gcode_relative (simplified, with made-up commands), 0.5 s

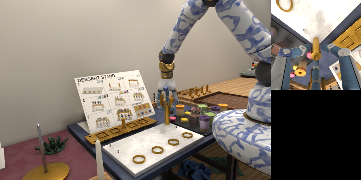R 454 109 108, 0 0 -100, 98 19 0, 33, tips 0 -24 146, 21 12 147, -21 12 146. Base. Camera -152 753 399, 78 -58 -22, -61 -79 -4

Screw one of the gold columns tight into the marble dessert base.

G91 G1 X-0.3 Y0.0 Z0.1 A0.5 B0.2 C58.3 S33.1
